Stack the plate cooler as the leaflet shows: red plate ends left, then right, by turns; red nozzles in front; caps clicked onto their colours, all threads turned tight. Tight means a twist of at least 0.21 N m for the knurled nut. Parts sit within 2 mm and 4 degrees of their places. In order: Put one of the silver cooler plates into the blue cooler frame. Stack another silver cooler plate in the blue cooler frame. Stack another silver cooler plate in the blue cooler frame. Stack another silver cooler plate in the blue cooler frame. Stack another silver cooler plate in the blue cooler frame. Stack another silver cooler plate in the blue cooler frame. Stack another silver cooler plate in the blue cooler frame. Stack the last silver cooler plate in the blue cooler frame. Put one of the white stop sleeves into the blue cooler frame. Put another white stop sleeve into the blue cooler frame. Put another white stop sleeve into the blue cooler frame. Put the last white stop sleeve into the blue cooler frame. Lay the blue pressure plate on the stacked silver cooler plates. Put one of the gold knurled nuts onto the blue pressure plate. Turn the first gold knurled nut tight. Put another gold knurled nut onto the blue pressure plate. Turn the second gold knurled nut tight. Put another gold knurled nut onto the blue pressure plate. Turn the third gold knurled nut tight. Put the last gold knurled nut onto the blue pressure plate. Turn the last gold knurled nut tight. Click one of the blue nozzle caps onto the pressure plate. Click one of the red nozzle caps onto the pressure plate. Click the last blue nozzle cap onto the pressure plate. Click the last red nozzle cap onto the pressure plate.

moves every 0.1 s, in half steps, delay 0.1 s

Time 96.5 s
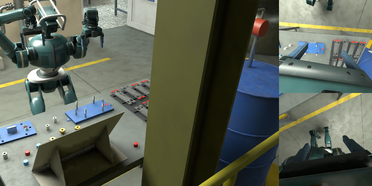C531 R350679683500600500413500450110e280652694 L438678687500600500587500550110e428653755

hold
R500496500 L500496500
R500488500e500488500 L500488500e500488500
R500476500e500474500 L500476500e502472501
R500464500e500462500 L500462500e500462500
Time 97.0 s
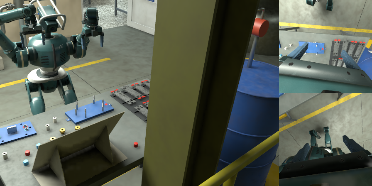C531 R350675683500600500413500450110e280649694 L438674687500600500587500550110e428650755

R500454500e502458501 L500454500e498460496
R500448500e504456501 L500448500e497460495
R500454500e503458500 L500454500e498460496
R500460500e500460500 L500460500e500460500
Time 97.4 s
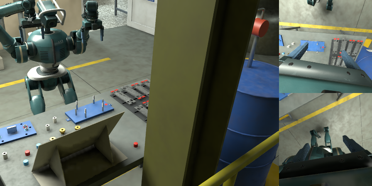C531 R350665683500600500413500450110e281640694 L438664687500600500587500550110e428641754

R500460500e500460500 L500462500e500460500
R500460500e500460500 L500460500e500460500
R500458500e500460500 L500458500e500460500
R500460500e500460500 L500458500e500460500
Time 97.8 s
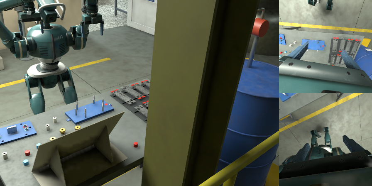C531 R350655683500600500413500450110e281631694 L438654687500600500587500550110e428632754

R500460500e500460500 L500460500e500460500
R500462500e500460500 L498462499e500460500
R500462500e498460499 L500464500e502460501
R500460500e500460500 L500460500e500458500
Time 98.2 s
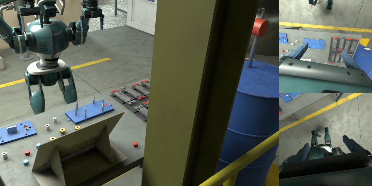C531 R350648683500600500413500450110e281622694 L438647687500600500587500550110e428624754

R500460500e500460500 L500460500e500458500
R500462500e500460500 L500462500e502458501
R500468500e496460499 L500466500e503458505
R500478500e496468499 L500478500e504464508
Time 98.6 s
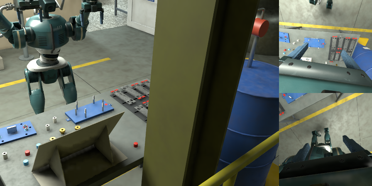C531 R350639683500600500413500450110e280613694 L438638687500600500587500550110e428614754

L500490500e502480504
R500498500
hold
hold
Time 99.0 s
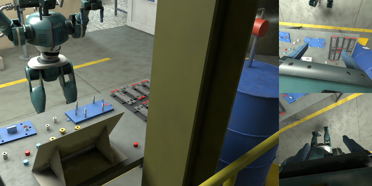C531 R350638683500600500413500450110e280611694 L438637687500600500587500550110e428612755

hold
B502500500
B508499502
B518497504
B528495507
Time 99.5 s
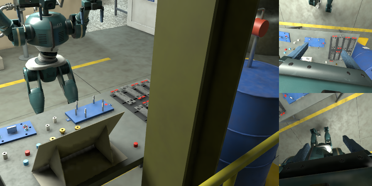C531 R351638680500600500414500450110e282611690 L440637684500600499586500550110e430612752

B537493509
B545492510
B552491512
B557490513
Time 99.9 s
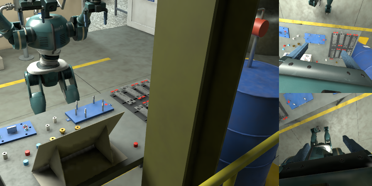C531 R361638662500600500415500447110e291611670 L449637669500600499585500553110e437612737

B561490514
B564490515
B567489516
B567489516
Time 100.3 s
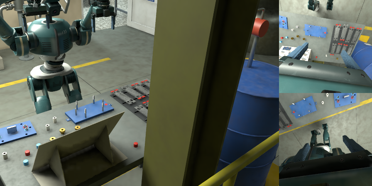C531 R377638636500600500418500443110e306611641 L464637647500600499582500557110e449612714

B565489515
B562490514
B557490513
B551491512
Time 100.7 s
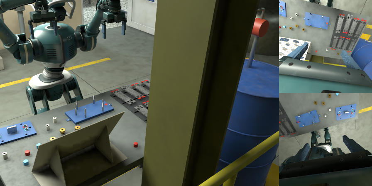C531 R391638614500600500420500440110e322611614 L478637628500600500580500560110e461612693

B544492511
B535494508
B527496506
B518497504
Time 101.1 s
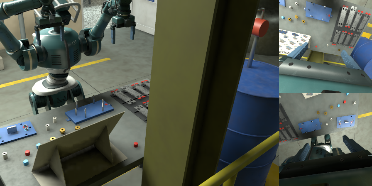C531 R402638598500600500422500438110e332611597 L489637615500600500578500562110e469612681

B508499502
hold
hold
hold
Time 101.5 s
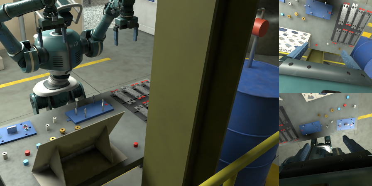C531 R404638596500600500422500437110e334611596 L491637613500600500578500563110e470612679

hold
E500501
E494514
E483538
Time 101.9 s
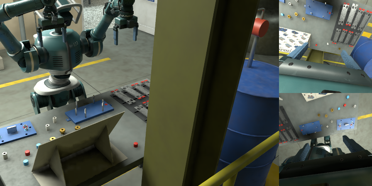C531 R404638596500600500422500437110e334611596 L491637613500600500578500563110e470612679

E472562
E468570
E475556
hold
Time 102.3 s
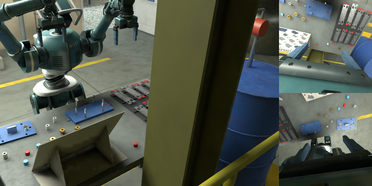C531 R404638595500600500422500437110e334611596 L491637613500600500578500563110e470612679

hold
hold
hold
hold
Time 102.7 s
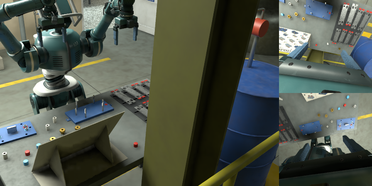C531 R404638596500600500422500437110e334611596 L491637613500600500578500563110e470612679

hold
R500502500 L502502501500498500474
R497514495e497510485 L506510505500490500500
R492530488e490522468 L515524510500480500500e525504520
R486556479 L530546517500460500500e548514536
R483582468 L545568527500442500500e562522548
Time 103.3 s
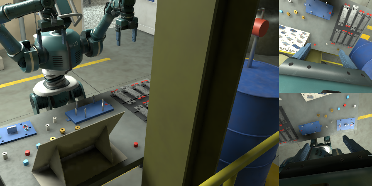C531 R403643594500600500422500437110e331615590 L493641615500600500570500571084e476613684

R476606460e460562444 L557584534500428500500e572532554
R471618456 L564594539500418500500e578544556
R471622453 L564600539500414500500e576554552
R471624453 L565600540500412500500e569558548
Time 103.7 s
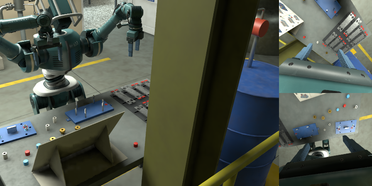C531 R396670583500600500422500437110e322629580 L508663623500600500512500599084e492622696

R470622455 L565598540500412500500e557558544
R468622453e464584465 L565598540500414500500e554566541
R470624452 L564600542500412500500e550570540
R471620453 L565598540500412500500e541566536
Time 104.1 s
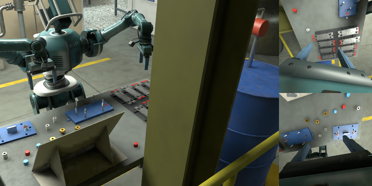C531 R390698573500600501422500437110e314646573 L522685632500600500448500586084e504636705

R473606460498500499500e472572487 L564598542500414500500e533564532
R477592465e476564491 L564598542501414498500e527562530
R483566473e485544496 L565598540501414498500e524562525
R490538484e491528498 L565598540500414500500
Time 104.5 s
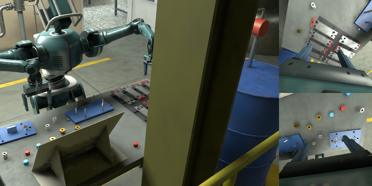C531 R385717566500600501422500437110e309659571 L535703640500600500410500544084e510650712

R495516493e497516497 L565600540500412500500e515554517
R500504497 L565598540500412497500e513552513
L562596541500416497500
R500500500 L559588538500422500500
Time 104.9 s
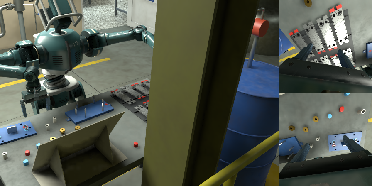C531 R384720564500600500422500437110e308661571 L551728650500600500404500472084e513661714

L548574529500436500500
L535556521500456497500e505532497
L518538512500476497500e504528501
L508524506500490500500e501514498
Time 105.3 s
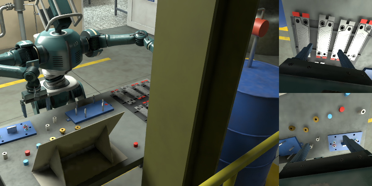C531 R384720564500600500422500437110e308661571 L559741655500600500420500439084e514668713

L503514500
L500506497
L498502499
hold
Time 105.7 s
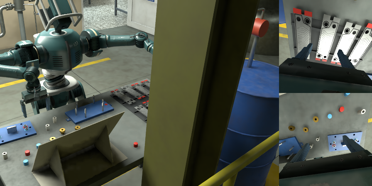C531 R384720564500600500422500437110e308661571 L559743655500600500421500439084e515669712

hold
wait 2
L500508500500500500486
L502520501
L502532501
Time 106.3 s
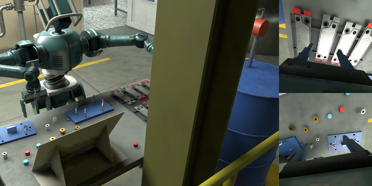C531 R384720564500600500422500437110e308661571 L559746655500600500421500439070e515670712

L499540502498500499500
L500538500
L500532500
L500528500
